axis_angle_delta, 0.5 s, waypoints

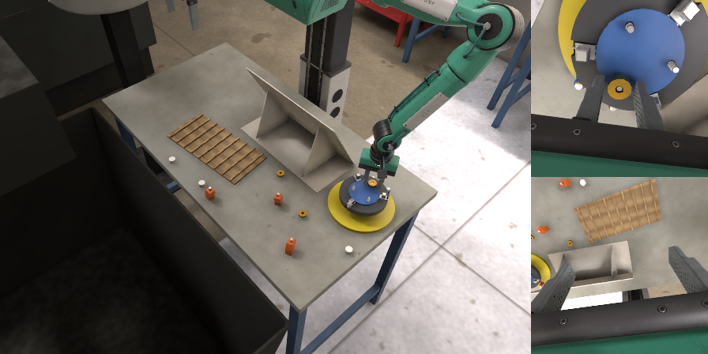R 501 5 1400, 0 0 -100, 0 -100 0, 110. L 215 547 955, 0 -1 -100, 50 -87 1, 34. Base. Camera 1043 1001 2023, -42 -50 -76, -76 65 -1

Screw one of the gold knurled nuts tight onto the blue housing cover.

right position: 0.0 0.0 0.0; rotation: 0.76 -0.65 0.04 0.1
left position: 0.0 0.0 -0.1; rotation: 0.00 0.00 1.00 63.2
base: 0.0 0.0 0.0
